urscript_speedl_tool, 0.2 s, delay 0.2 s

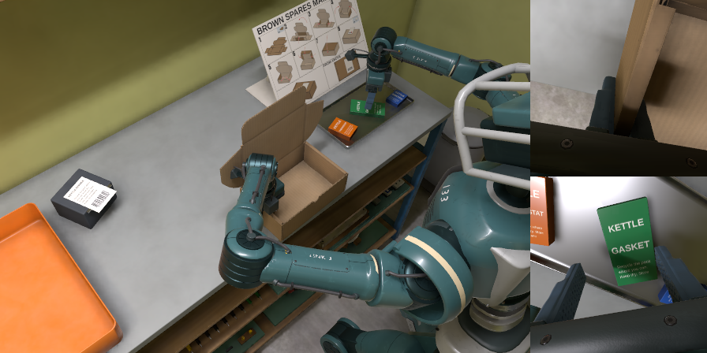R 331 1055 1150, -3 100 0, 16 0 99, 73. L -1 1067 703, 1 100 1, 74 -1 67, 9. Base. Camera 1131, 0 79 62, 100 -1 0

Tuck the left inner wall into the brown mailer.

speedl(in_tool([0.000, 0.000, 0.000, 0.00, 0.00, 0.00]), a=5) # right
rq_move(87) # right
speedl(in_tool([0.000, 0.000, 0.000, 0.00, 0.00, 0.00]), a=5) # left
rq_move(245) # left
set_base([-0.002, -0.038, 0.01])
